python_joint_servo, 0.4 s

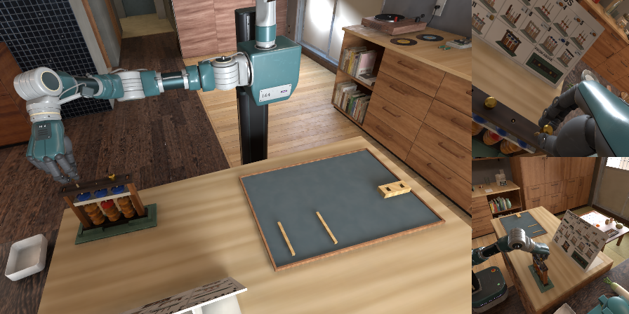R joints 91 97 -63 69 95 -81 -23, 387 -667 1016, 2 0 -100, 100 -8 2, 7, tips 15 34 125, 24 54 125, 6 58 125, -10 43 56, -22 42 51. Torso joints 565. Base. Camera 977 -401 1444, -74 20 -64, 31 95 -6
arm.servo_j([1.585, 1.690, -1.091, 1.207, 1.649, -1.412, -0.402])
arm.gripper.move(0.007)
arm.move_thumb(0.015, 0.034, 0.125)
arm.move_index(0.024, 0.054, 0.125)
arm.move_middle(0.006, 0.058, 0.125)
arm.move_ring(-0.010, 0.043, 0.056)
arm.move_little(-0.022, 0.042, 0.051)
torso.move(0.565)
base.move(0.000, 0.000, 0.000)

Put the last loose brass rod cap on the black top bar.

arm.servo_j([1.562, 1.712, -1.131, 1.229, 1.683, -1.358, -0.405])
arm.gripper.move(0.000)
arm.move_thumb(0.018, 0.045, 0.121)
arm.move_index(0.022, 0.046, 0.122)
arm.move_middle(0.006, 0.056, 0.124)
arm.move_little(-0.021, 0.042, 0.051)
